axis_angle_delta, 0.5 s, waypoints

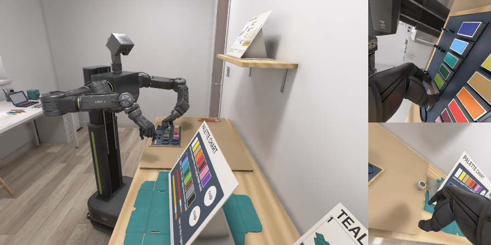R 461 -340 139, 0 0 -100, 100 2 0, 27, tips 12 12 105, 13 66 106, 5 37 62, -9 34 56, -18 33 50. L 414 -28 36, 16 -44 -88, 94 34 0, 16, tips 13 -19 104, 12 -56 105, 6 -38 52, -8 -36 47, -18 -35 43. Base. Camera 921 -1113 563, -32 88 -36, 94 35 3

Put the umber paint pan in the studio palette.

right gripper: 2.7; thumb: 0.0 0.0 0.0; index: 0.0 0.0 0.0; middle: 0.0 0.0 0.0; ring: 0.0 0.0 0.0; little: 0.0 0.0 0.0
left position: -0.2 -0.1 -0.4; gripper: 0.1; thumb: 0.1 -1.1 -0.3; index: 0.2 1.0 -0.3; middle: 0.0 0.0 0.0; ring: 0.0 0.1 0.1; little: 0.0 0.0 0.1
base: 0.0 0.0 0.0
